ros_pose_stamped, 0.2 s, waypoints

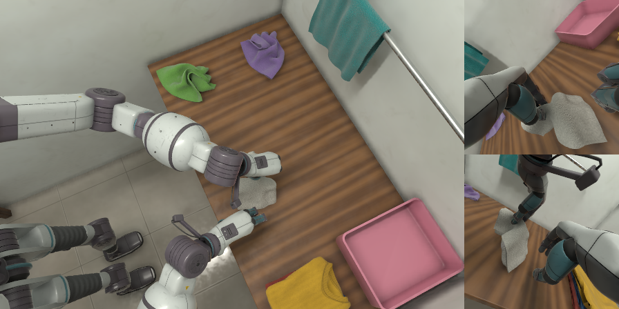R 589 -160 132, 30 7 -95, 95 -2 30, 45, tips 21 25 153, 30 91 155, 6 91 155. L 707 -44 148, 6 15 -99, -99 14 -3, 5, tips 14 -36 154, 29 -60 154, 4 -64 156. Base. Camera 499 -269 1148, 14 30 -94, 90 -43 0
right_pose: {position: {x: 0.5886, y: -0.1599, z: 0.1322}, orientation: {x: 0.702, y: 0.695, z: 0.134, w: 0.084}}
right_gripper: {position: 0.0452}
right_thumb: {thumb_x: 0.0212, thumb_y: 0.0253, thumb_z: 0.1532}
right_index: {index_x: 0.0296, index_y: 0.0907, index_z: 0.1549}
right_middle: {middle_x: 0.0058, middle_y: 0.0911, middle_z: 0.1545}
left_pose: {position: {x: 0.7073, y: -0.0444, z: 0.1481}, orientation: {x: -0.655, y: 0.752, z: 0.039, w: 0.071}}
left_gripper: {position: 0.0052}
left_thumb: {thumb_x: 0.0141, thumb_y: -0.0363, thumb_z: 0.1539}
left_index: {index_x: 0.0291, index_y: -0.0601, index_z: 0.1541}
left_middle: {middle_x: 0.0040, middle_y: -0.0637, middle_z: 0.1556}
base: {forward: 0.0000, left: 0.0000, turn_left: 0.000}

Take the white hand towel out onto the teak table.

right_pose: {position: {x: 0.5882, y: -0.1593, z: 0.1321}, orientation: {x: 0.702, y: 0.695, z: 0.134, w: 0.085}}
right_gripper: {position: 0.0456}
right_thumb: {thumb_x: 0.0211, thumb_y: 0.0254, thumb_z: 0.1532}
right_middle: {middle_x: 0.0058, middle_y: 0.0915, middle_z: 0.1547}
left_pose: {position: {x: 0.7175, y: -0.0231, z: 0.1241}, orientation: {x: -0.659, y: 0.748, z: 0.033, w: 0.063}}
left_gripper: {position: 0.0001}
left_thumb: {thumb_x: 0.0248, thumb_y: -0.0763, thumb_z: 0.1397}
left_index: {index_x: 0.0285, index_y: -0.0396, index_z: 0.1444}
left_middle: {middle_x: 0.0066, middle_y: -0.0502, middle_z: 0.1485}
base: {forward: 0.0000, left: 0.0001, turn_left: 0.000}
